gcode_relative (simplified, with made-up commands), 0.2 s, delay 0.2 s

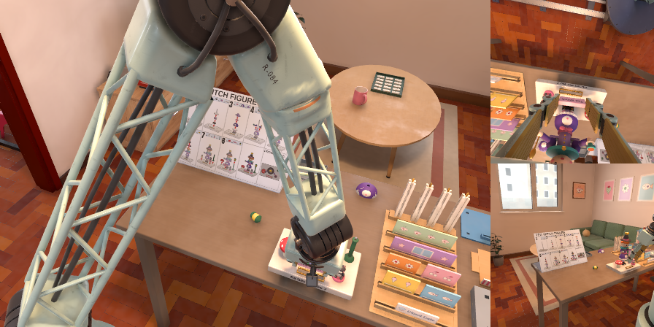R 477 -381 109, 41 3 -91, -4 100 1, 69. Camera -125 -415 956, 70 27 -66, 38 -92 3

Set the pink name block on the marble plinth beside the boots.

G91 G1 X1.1 Y-0.3 Z-0.9 A0.0 B0.0 C0.0 S63.1
